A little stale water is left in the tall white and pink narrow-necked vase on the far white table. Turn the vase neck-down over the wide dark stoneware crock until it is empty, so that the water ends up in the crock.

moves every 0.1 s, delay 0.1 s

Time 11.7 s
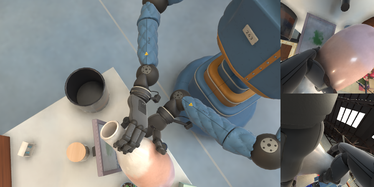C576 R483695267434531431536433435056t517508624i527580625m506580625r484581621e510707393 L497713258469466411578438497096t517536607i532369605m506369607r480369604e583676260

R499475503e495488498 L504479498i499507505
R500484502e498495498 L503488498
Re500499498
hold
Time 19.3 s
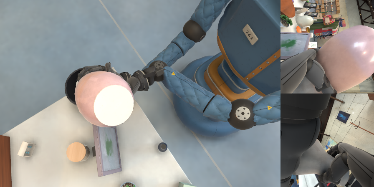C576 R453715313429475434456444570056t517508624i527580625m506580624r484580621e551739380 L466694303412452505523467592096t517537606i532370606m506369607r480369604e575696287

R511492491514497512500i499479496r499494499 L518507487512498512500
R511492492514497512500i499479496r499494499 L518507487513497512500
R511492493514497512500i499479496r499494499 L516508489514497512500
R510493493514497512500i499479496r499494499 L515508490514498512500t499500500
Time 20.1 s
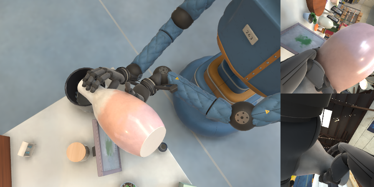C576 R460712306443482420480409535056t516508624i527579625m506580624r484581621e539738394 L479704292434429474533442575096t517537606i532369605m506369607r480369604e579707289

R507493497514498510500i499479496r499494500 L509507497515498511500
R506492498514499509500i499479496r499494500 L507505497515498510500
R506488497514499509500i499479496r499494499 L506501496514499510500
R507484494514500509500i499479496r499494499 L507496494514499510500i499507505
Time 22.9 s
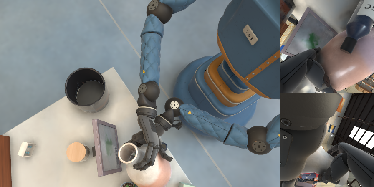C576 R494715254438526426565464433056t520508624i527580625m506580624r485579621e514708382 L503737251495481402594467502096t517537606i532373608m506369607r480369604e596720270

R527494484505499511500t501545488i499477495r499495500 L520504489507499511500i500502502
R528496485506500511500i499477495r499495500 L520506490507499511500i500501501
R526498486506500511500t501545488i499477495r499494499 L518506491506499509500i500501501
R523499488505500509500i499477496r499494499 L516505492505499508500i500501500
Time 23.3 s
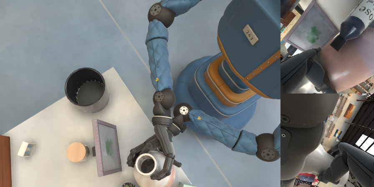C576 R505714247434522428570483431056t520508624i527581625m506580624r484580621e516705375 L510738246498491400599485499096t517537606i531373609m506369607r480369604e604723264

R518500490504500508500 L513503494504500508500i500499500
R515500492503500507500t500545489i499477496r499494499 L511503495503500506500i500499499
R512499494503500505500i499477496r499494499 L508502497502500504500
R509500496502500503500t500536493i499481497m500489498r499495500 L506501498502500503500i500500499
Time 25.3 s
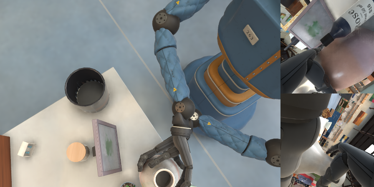C576 R517715242431517430571500430090t517493623i528599625m506600625r483600621e519703368 L518741243499500400600500499096t517537606i532370606m506369607r480369604e612726261

R522489525e492502515 L513497531
R524487529i500501500e491500517 L516495533500502500500
R525485531 L520494534500506500500
R523485529 L522493529500510500500
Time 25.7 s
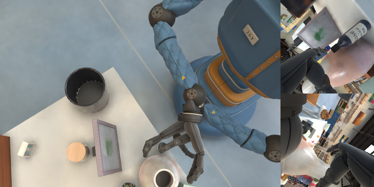C576 R526711252431517430571500430096t517488622i529607623m506607625r482607621e516704375 L523740257497500400600500497096t517537606i532371606m506369607r480369604e614729264

R519485526 L522494524500513500500
R516486523 L520493520499512500500
R513486520 L518493517499510500500
R510488517 L515493513500506500500
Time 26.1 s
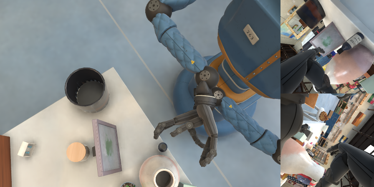C576 R535705264431517430572500430096t517487622i529606623m506607625r482607621e513704381 L532738268480500402598500480096t517537606i532371606m506369607r480369604e623731260

R508490513 L511495509500503500500
R505494507 L506497505
hold
hold
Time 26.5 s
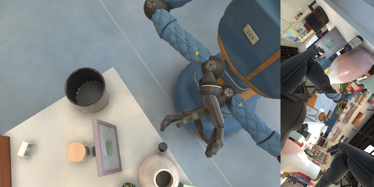C576 R538701270431517430571500430096t517487622i529606623m506607625r482607621e512703383 L536736272473500404596500473096t517537606i532371606m506369607r480369604e627732259

hold
hold
hold
hold
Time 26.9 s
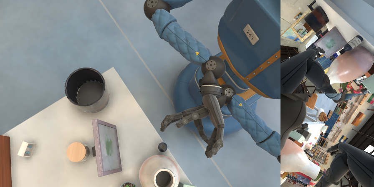C576 R538701270431517430571500430096t517487622i529606623m506607625r482607621e512703382 L536736272474500404596499474096t517537606i532371606m506369607r480369604e627732259

hold
hold
hold
hold
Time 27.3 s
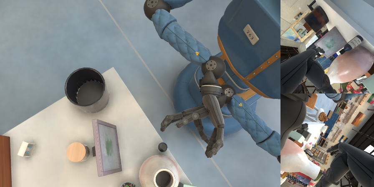C576 R538701270431517430571500430096t517487622i529606623m506607625r482607621e512703382 L536736272474500404596499474096t517537606i532371606m506369607r480369604e627732259

hold
hold
hold
hold
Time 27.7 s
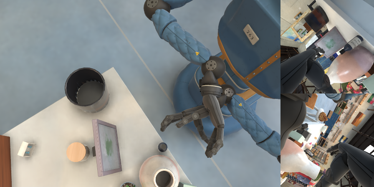C576 R538701270431517430571500430096t517487622i529606623m506607625r482607621e512703382 L536736272474500404596499474096t517537606i532371606m506369607r480369604e627732259

hold
hold
hold
hold
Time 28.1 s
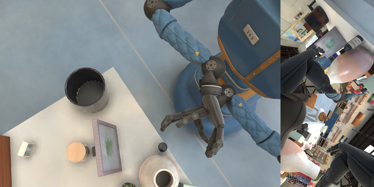C576 R538701270431517430571500430096t517487622i529606623m506607625r482607621e512703382 L536736272474500404596499474096t517537606i532371606m506369607r480369604e627732259

hold
hold
hold
hold
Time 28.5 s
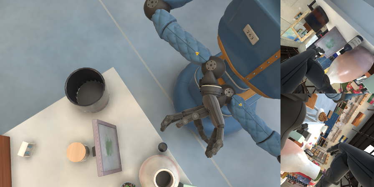C576 R538701270431517430571500430096t517487622i529606623m506607625r482607621e512703382 L536736272474500404596499474096t517537606i532371606m506369607r480369604e627732259

hold
hold
hold
hold
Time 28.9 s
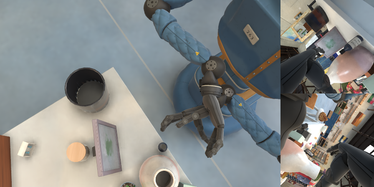C576 R538701270431517430571500430096t517487622i529606623m506607625r482607621e512703382 L536736272474500404596499474096t517537606i532371606m506369607r480369604e627732259

hold
hold
hold
hold
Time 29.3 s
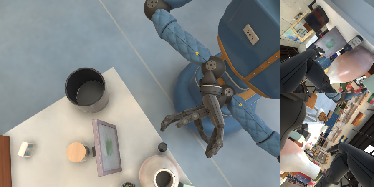C576 R538701270431517430571500430096t517487622i529606623m506607625r482607621e512703382 L536736272474500404596499474096t517537606i532371606m506369607r480369604e627732259

hold
hold
hold
hold
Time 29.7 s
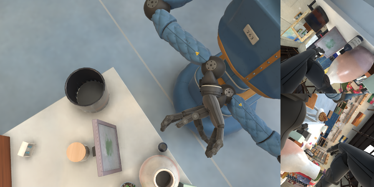C576 R538701270431517430571500430096t517487622i529606623m506607625r482607621e512703382 L536736272474500404596499474096t517537606i532371606m506369607r480369604e627732259

hold
hold
hold
hold
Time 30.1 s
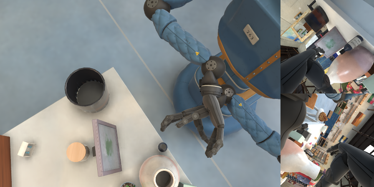C576 R538701270431517430571500430096t517487622i529606623m506607625r482607621e512703382 L536736272474500404596499474096t517537606i532371606m506369607r480369604e627732259

hold
hold
hold
hold
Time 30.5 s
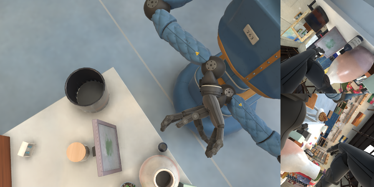C576 R538701270431517430571500430096t517487622i529606623m506607625r482607621e512703382 L536736272474500404596499474096t517537606i532371606m506369607r480369604e627732259

done
